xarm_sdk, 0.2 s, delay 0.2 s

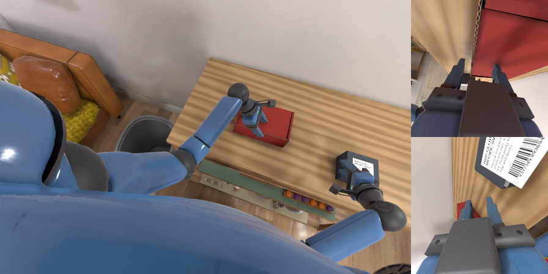R 465 -389 119, 80 12 -59, -51 -38 -77, 32. L 553 -71 88, 6 -58 -81, 100 -1 8, 63. Base. Camera 87 21 792, 43 15 -89, 33 -94 0
right.set_servo_cartesian([465.5, -389.5, 119.4, -127.4, -14.1, -71.1])
right.set_gripper_position(289)
left.set_servo_cartesian([553.4, -71.2, 87.7, 174.5, 35.3, 86.2])
left.set_gripper_position(567)
base.move(0.0, 0.0, 0.0)

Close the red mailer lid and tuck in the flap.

right.set_servo_cartesian([427.2, -458.9, 122.1, -120.6, -5.5, -83.8])
left.set_servo_cartesian([556.2, -64.6, 112.8, 170.9, 33.7, 79.2])
left.set_gripper_position(141)
base.move(0.0, -0.1, 0.0)
